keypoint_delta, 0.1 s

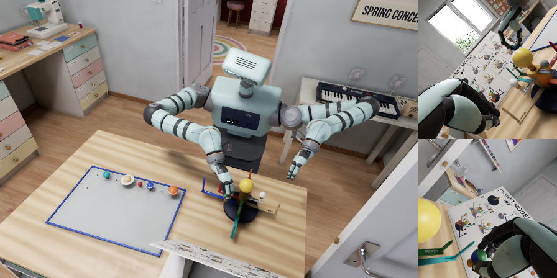R 108 724 522, 11 94 -31, 33 -33 -88, 14, tips 13 25 104, 20 52 105, 5 52 106. L 356 717 609, -19 94 -28, 52 34 78, 0, tips 13 -35 104, 20 -42 105, 5 -41 105. Base. Camera 888, 4 67 74, 100 -7 0

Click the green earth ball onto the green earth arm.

R540505485507495487499504512t501511497i499495499m500494497 L500500500503501503498498496t500497499i499502499m500502499 B500500500
